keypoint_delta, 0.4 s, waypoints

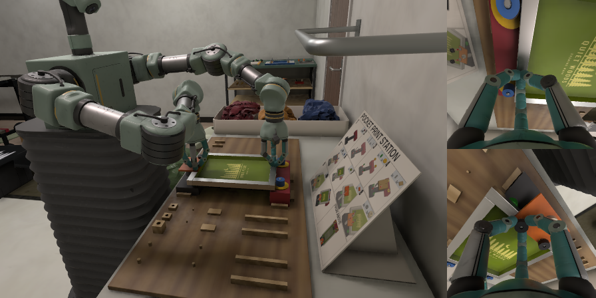R -119 417 866, 0 100 0, -7 0 100, 18, tips 0 -17 146, 15 7 146, -15 10 146. L 147 424 866, 0 100 0, -91 0 -40, 0, tips 0 4 146, 5 -5 146, -5 -5 146. Base. Camera 521, -2 39 92, 100 6 0

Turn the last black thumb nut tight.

R500500500490500516510500483t500515493i481496491m515483489 L500503500478500492521501510t500480488i476515481m524515481 B500500500
